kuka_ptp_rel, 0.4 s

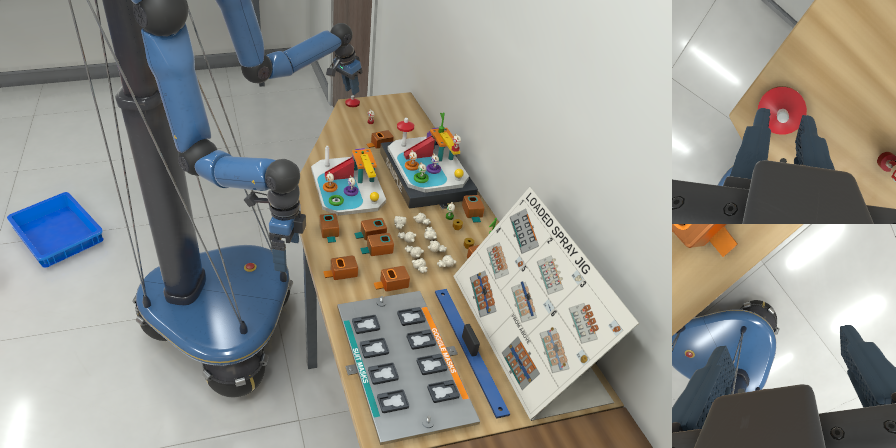R joints 31 2 110 0 -112 -28, 388 -402 903, 0 0 -100, -5 -100 0, 94. L joints 43 6 98 -2 -88 8, 400 527 864, 16 20 -97, 78 -63 0, 25. Torso joints 736. Base. Camera 680 -1437 1894, -13 75 -64, 98 18 1

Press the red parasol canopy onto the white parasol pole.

L: PTP_REL {A1 0.04, A2 0.45, A3 -2.87, A4 0.01, A5 2.39, A6 0.06}
